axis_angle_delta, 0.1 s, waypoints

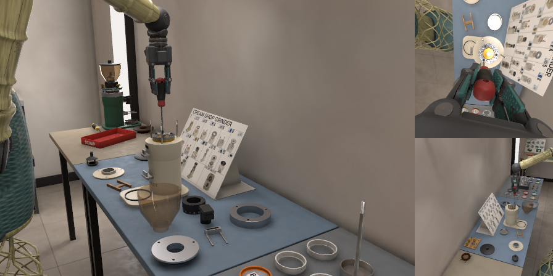R 629 -131 410, 0 -2 -100, 99 -14 0, 31. Base. Camera 151 -1365 594, 46 85 -27, 88 -48 -1

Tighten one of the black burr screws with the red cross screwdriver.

position: -0.1 0.1 0.2; rotation: 0.00 0.00 1.00 51.4; gripper: 0.0
base: 0.0 0.0 0.0
